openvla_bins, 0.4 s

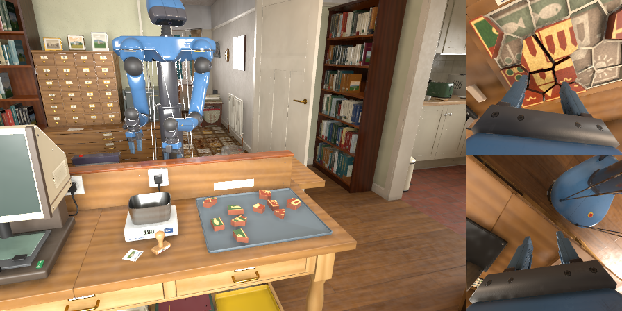R -591 -32 1706, 0 94 34, 44 -30 84, 49. L -338 44 1578, -1 94 34, 96 10 -25, 66. Base. Camera 642, 0 -94 -34

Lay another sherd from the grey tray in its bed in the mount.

128 128 128 128 128 128 132 169 94 175 125 142 133 178 128 128 128
